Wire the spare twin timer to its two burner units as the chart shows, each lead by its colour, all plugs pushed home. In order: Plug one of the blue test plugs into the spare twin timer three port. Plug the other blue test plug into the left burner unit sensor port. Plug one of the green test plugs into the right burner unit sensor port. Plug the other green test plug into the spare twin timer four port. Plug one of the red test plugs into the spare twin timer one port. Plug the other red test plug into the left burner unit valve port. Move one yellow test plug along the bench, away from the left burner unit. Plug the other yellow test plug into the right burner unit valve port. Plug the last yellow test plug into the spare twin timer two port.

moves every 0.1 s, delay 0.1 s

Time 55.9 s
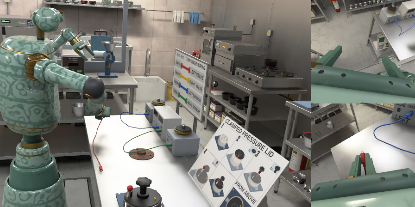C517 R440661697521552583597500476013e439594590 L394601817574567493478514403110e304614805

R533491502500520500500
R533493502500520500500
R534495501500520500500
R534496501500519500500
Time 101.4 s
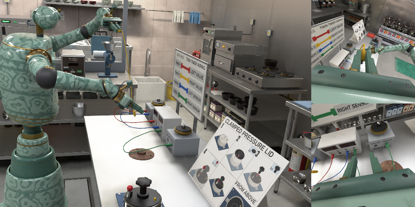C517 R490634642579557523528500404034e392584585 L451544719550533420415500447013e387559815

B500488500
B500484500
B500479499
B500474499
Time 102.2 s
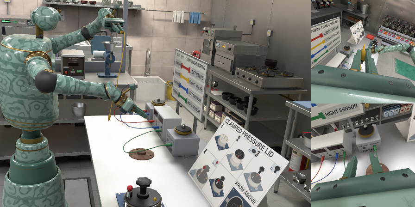C517 R495634622579557523528500404034e397584565 L457544699550533420415500447013e392559796

B500454500
B500452499
B500449499
B500447500
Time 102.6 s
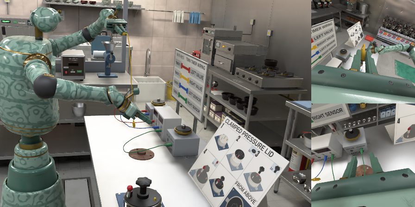C517 R501634602579557523528500404034e402584546 L463544680549533420415500447013e398559776

B500445500
B500443500
B500442500
B500441500
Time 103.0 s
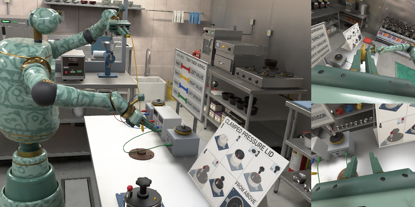C517 R507634579579557523528500404034e409584523 L469544657550533420415500447013e405559753

B500442499
B500442499
B500443500
B500444500
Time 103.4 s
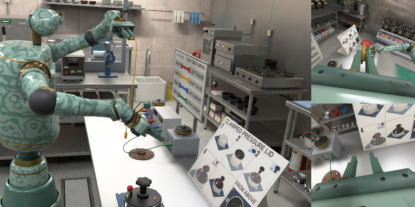C517 R514634556579557523528500404034e415584499 L476544633549533420415500448013e411559730

B500445499
B500447499
B500450500
B500453500
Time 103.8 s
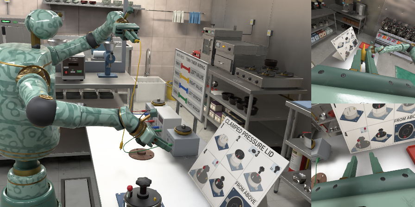C517 R520634534579557523527500404034e421584478 L482544611549533420415500448013e417559708

B500456500
B500459500
B500463500
B500467500
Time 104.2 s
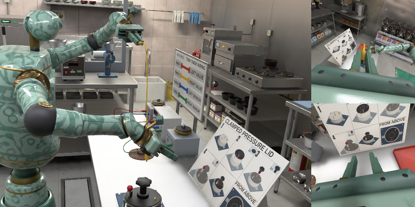C517 R524634517579557523527500404034e426584461 L486544595549533420415500448013e422559692

B500472500
B500476500
B500481499
B500486499
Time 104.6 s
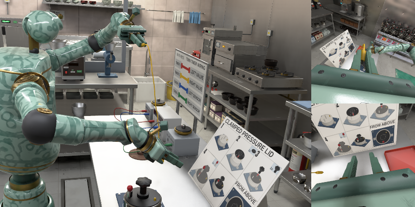C517 R527634507579557522527500404034e429584451 L489544585549533419415500448013e425559682

B500491500
B500495500
hold
hold
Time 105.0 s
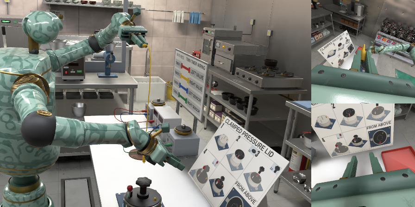C517 R528634504579557522527500404034e429584448 L490544582549533419415500448013e426559679

hold
L498511504500501500500
L496523508500503500500
L494530512501504500500
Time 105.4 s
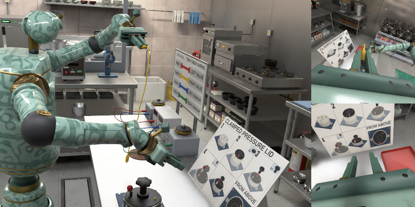C517 R528634504579557522527500404034e429584449 L489548584548533419414500449013e425562681

L493532515501504501500
L489535520501504501500
L485537525502504501500
L481537531502504501500
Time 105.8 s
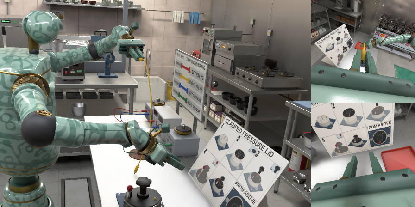C517 R528634504579557522527500404034e429584449 L485563592543535417411500454013e421573690

L479536535503504502500
L477536537503504502500
L477536536503504502500
L477535536503504502500
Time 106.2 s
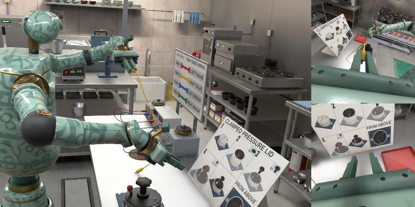C517 R528634504579557522527500404034e429584449 L477579607539539416409500458013e409583702

L477535537503503502500
L477536538503503502500
L477536537503503501500
L478535537503504501500
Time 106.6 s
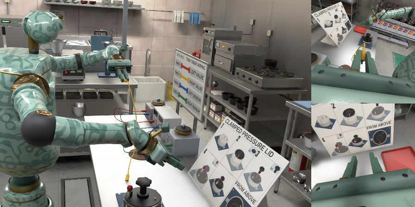C517 R528634505579557522527500404034e429584449 L468594623535543417408500462013e393590710

L478535537
L478535538502503502500
L478536538503503502500
L478536538503503501500
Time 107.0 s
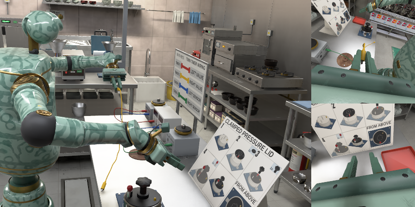C517 R528634505579557522527500404034e429584449 L459609639531546417406500465013e377593713

L479536537503502501500
L479535537502502501500
L479535537502502501500
L479536538502502501500
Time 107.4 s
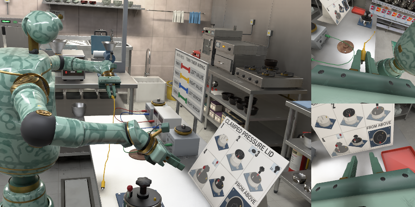C517 R528634504579557522527500404034e429584449 L451624655528549417405501468013e365593714

L479536538503502502500
L480536538
L480536538502501501500
L480536537503501501500
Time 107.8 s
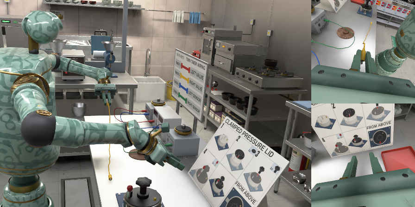C517 R528634504579557522527500404034e429584449 L443639671526552418405500470013e359592714

L479536537503501501500
L480536537502502501500
L480536537502502501500
L481536536503501501500
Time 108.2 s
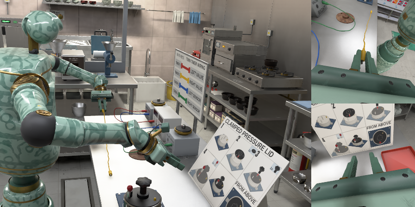C517 R528634504579557522527500404034e429584449 L435654687523554419404500472013e358594714

L482535535e509508500
L485533530502501500500
L489529526
L492526520
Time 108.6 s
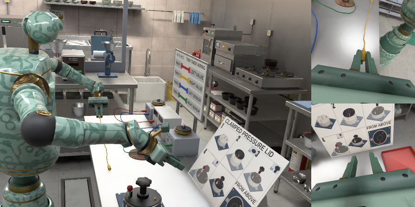C517 R528634505579557522527500404034e429584449 L428668701522556421404501473013e363599713

L495522515501500501500
L496519512
L497515509
L499508505
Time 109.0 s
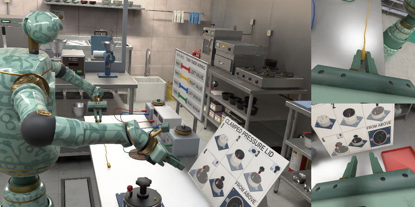C517 R528634505579557522527500404034e429584449 L427676706522557421404500473013e368605712

hold
L500500500
hold
hold
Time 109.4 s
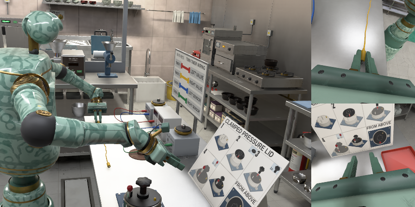C517 R528634505579557522527500404034e429584449 L427677707522557421404500473013e368605712

hold
L499499499
L499499498
L499499498
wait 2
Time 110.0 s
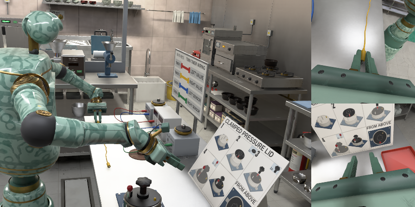C517 R528634505579557522527500404034e429584449 L426677706522557421404500473013e368605712

L500499499500500500521
hold
hold
hold
